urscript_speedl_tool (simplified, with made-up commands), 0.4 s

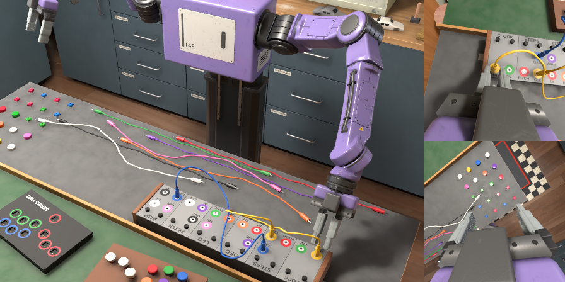R -556 715 1463, -34 90 -26, -60 0 80, 94. L 252 899 767, -32 76 -57, -85 4 53, 20. Base. Camera 972, 0 62 79, 100 0 0

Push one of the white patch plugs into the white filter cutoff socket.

right: speedl(in_tool([0.000, 0.000, 0.000, 0.00, 0.00, 0.00]), a=5)
right: rq_move(0)
left: speedl(in_tool([-0.008, 0.094, -0.166, 0.05, -0.47, 0.57]), a=5)
left: rq_move(201)
set_base([0.000, 0.000, 0.000])
